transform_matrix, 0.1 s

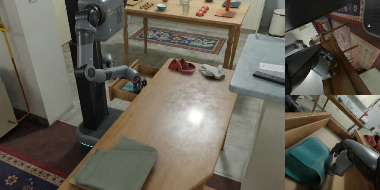R 259 18 629, 0 11 -99, 5 99 11, 48, tips 17 14 124, 26 79 125, 6 79 125, -15 79 121. L 81 108 633, 96 -5 -29, 5 100 -1, 14, tips 16 -29 123, 25 -63 125, 6 -55 125, -13 -53 121. Base. Camera 884 -1415 1657, -32 76 -57, 93 38 -1
right matrix: -0.999 0.048 -0.004 0.259 0.048 0.993 0.107 0.018 0.009 0.106 -0.994 0.629; gripper: 0.048; thumb: 0.017 0.014 0.124; index: 0.026 0.079 0.125; middle: 0.006 0.079 0.125; ring: -0.015 0.079 0.121
left matrix: -0.288 0.046 0.956 0.081 0.009 0.999 -0.046 0.108 -0.958 -0.005 -0.288 0.633; gripper: 0.014; thumb: 0.016 -0.029 0.123; index: 0.025 -0.063 0.125; middle: 0.006 -0.055 0.125; ring: -0.013 -0.053 0.121
base: 0.000 0.000 0.000

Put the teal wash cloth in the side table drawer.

right matrix: -0.999 0.048 -0.004 0.259 0.047 0.993 0.106 0.018 0.009 0.106 -0.994 0.627; thumb: 0.017 0.015 0.124; index: 0.027 0.079 0.125; ring: -0.016 0.079 0.121
left matrix: -0.292 0.046 0.955 0.079 0.009 0.999 -0.045 0.107 -0.956 -0.005 -0.292 0.632; gripper: 0.000; thumb: 0.022 -0.061 0.109; index: 0.023 -0.043 0.117; middle: 0.006 -0.045 0.120; ring: -0.014 -0.054 0.121
